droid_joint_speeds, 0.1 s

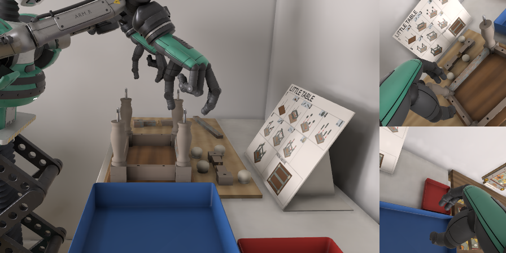R joints 99 78 -69 99 70 -83 39, 539 -441 303, -1 0 -100, 94 -35 -1, 54, tips 15 12 125, 24 81 125, 6 81 126, -10 40 66, -21 39 60. L joints 118 40 -88 118 80 -80 65, 455 26 287, -7 2 -100, -96 27 7, 54, tips 15 -12 124, 23 -81 126, 6 -81 125, -10 -40 66, -22 -39 60. Torso joints 230. Base. Camera 463 -1142 459, 11 96 -27, 99 -10 4

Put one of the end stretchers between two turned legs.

[-0.04, -0.06, -0.03, -0.17, 0.00, 0.08, -0.09, 0.44, 0.000, 0.000, 0.000, 0.000, 0.000, 0.000, 0.000, 0.000, 0.000, 0.000, 0.000, 0.000, 0.000, 0.000, 0.000, -0.03, -0.14, -0.04, -0.16, -0.02, 0.01, -0.03, 0.44, 0.000, 0.000, 0.000, 0.000, 0.000, 0.000, 0.000, 0.000, 0.000, 0.000, 0.000, 0.000, 0.000, 0.000, 0.000, 0.000, -0.008, 0.008, 0.00]
